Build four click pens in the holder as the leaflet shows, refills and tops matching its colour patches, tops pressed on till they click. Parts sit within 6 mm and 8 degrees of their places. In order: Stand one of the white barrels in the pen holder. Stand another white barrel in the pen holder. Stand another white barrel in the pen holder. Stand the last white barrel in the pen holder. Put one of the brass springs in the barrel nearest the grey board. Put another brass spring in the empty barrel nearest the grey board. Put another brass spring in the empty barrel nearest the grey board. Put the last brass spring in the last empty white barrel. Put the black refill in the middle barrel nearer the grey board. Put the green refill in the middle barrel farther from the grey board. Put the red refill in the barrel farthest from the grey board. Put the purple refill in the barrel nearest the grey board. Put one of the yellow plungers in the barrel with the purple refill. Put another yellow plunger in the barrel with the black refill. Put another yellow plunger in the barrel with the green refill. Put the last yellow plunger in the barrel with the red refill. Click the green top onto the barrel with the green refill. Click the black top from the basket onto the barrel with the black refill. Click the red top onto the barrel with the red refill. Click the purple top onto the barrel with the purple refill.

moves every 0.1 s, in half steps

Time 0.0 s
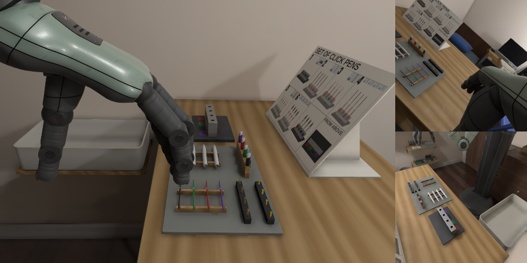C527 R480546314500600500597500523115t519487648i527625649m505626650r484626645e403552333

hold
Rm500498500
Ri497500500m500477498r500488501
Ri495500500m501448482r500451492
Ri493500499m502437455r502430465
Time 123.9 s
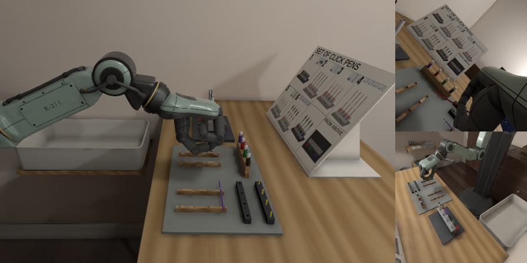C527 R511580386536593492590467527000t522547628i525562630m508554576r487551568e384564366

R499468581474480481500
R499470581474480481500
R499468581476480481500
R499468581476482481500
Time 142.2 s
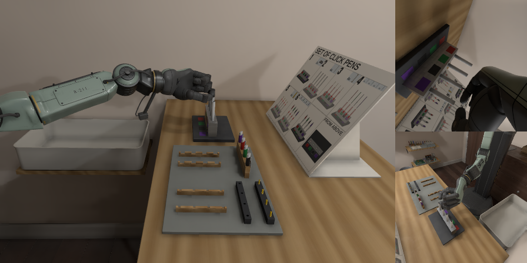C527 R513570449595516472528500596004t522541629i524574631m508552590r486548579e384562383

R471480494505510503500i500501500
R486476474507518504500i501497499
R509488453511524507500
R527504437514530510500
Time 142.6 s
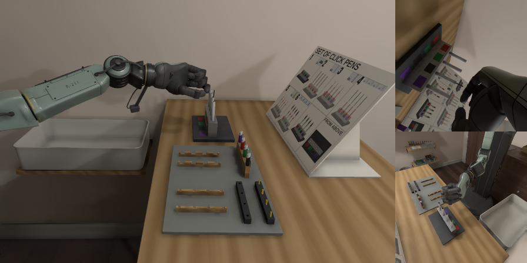C527 R510566443590521463539495592003t522541629i524574631m508552590r486548579e382563382

R537508431516534510500i500499500
R538508429516534510500
R538508429516534510500
R536510429516534510500
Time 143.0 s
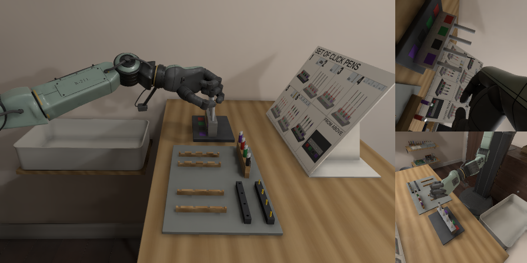C527 R518569427576534445561489578003t522541629i524573631m508552590r486548579e387561384

R537510431514532510500
R537512431514532510500
R537514431516534510500
R537516431516532510500
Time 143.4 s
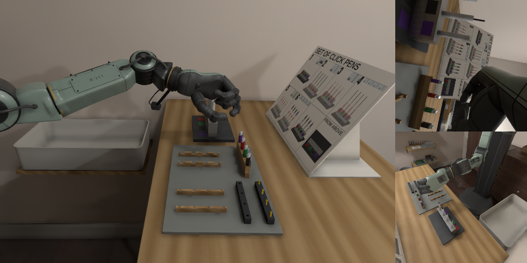C527 R525572411558546433580486559003t522541629i524573631m508552590r486548579e395557386

R537516431516532510500
R537518431516532510500
R537522431516532510500
R537526433516532510500
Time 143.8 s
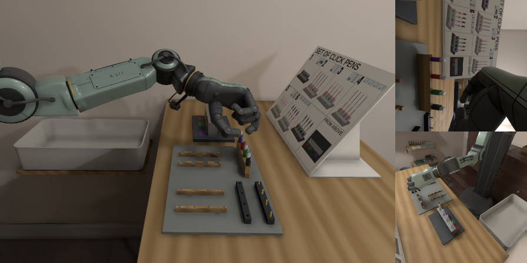C527 R532577395536558427592487536003t522541629i524573631m508552590r486548579e407552386

R537530433516532509500
R534532435516532509500
R527534447512524507500
R520532464509516505500
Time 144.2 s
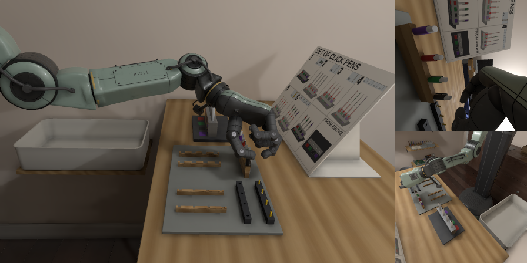C527 R538585381515568428599491512003t522541629i524573631m508552590r486548579e419544385

R509520482505508503500
R503504495
R500500500500500500500
hold
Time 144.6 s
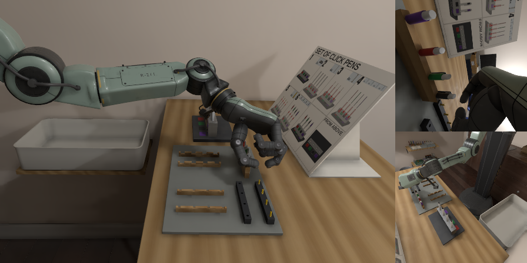C527 R540588379512570429599492508003t522541629i524573631m508552590r486548579e422541385

hold
R492482523499492498500
R483460547495482497500
R476446568493476496500
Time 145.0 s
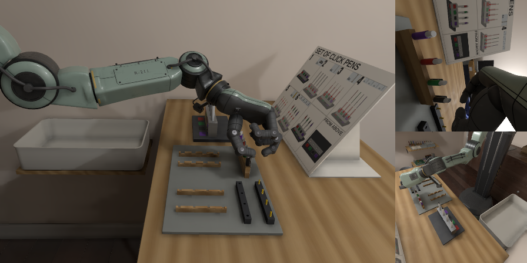C527 R538582386519568429598490517003t522541629i524573631m508552590r486548579e418544386

R473440580491474495500
R470442587491472495500
R470450589491470495500
R469456591491470495500
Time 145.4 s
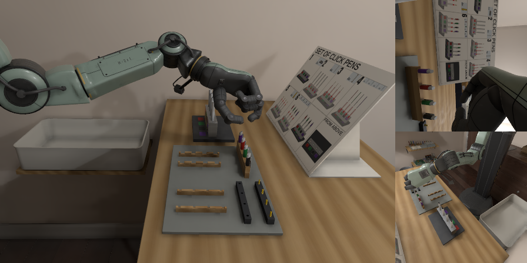C527 R532570405537562431591489539003t522541629i524573631m508552590r486548579e410549390

R466464595491472495500
R467472599491472495500
R467482601489470495500
R467492601489472493500
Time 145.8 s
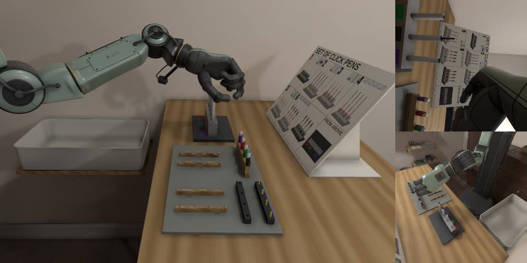C527 R525564427555555437580489559003t522541629i524573631m508552590r486548579e404551394

R467498601491472494500
R467500601493472496500
R468504597493472496500
R471516583493476496500
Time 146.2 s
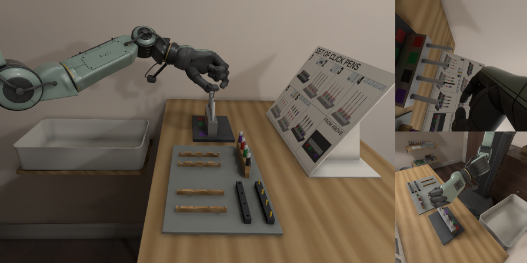C527 R519564450569549446565491575003t522541629i524573631m508552590r486548579e399551399

R476528566495480497500
R487536540497488497500
R496536515
R499524502
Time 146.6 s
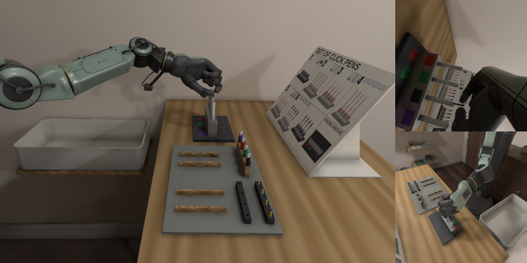C527 R517571457573546450560492580003t522541629i524573631m508552590r486548579e397552401

hold
hold
hold
R495500495
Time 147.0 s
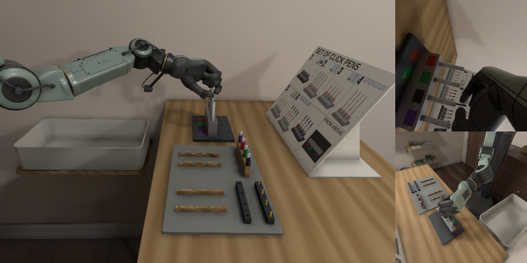C527 R516571457573546450560491580003t522541629i524573631m508552590r486548579e397552401

R490498489500498500500
R490498485
R491498487
R494500492
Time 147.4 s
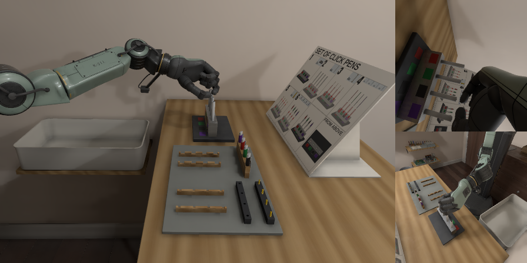C527 R514571454574547451559491580003t522541629i524573631m508552590r486548579e394554398

hold
hold
R505480491501504502500
R508464477501508502500
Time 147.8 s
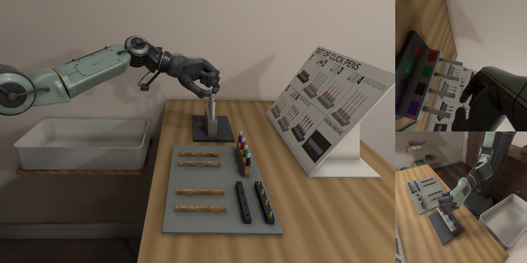C527 R515568453572547450561491579003t522541629i524573631m508552590r486548579e394554398

R520472449503516503500
R529490421507524504500
R535500406509528505500
R535502406509528505500
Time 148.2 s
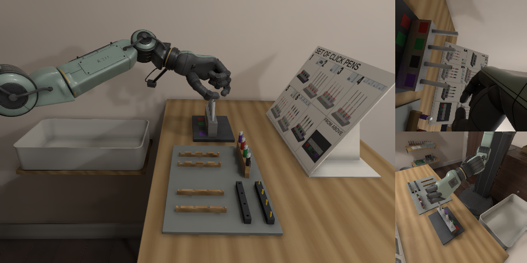C527 R521567435561553441574490567003t522541629i524573631m508552590r486548579e398553395

R535504408509530505500
R535510408507530504500
R535516408507530504500
R534520410509530505500
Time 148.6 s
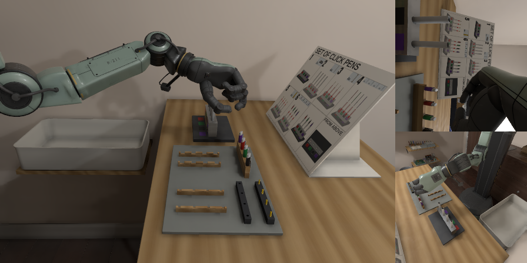C527 R528570414544559432587488547003t522541629i524573631m508552590r486548579e404552392

R534526412509528506500
R534532412509528506500
R533536414509528505500
R533538416509528505500
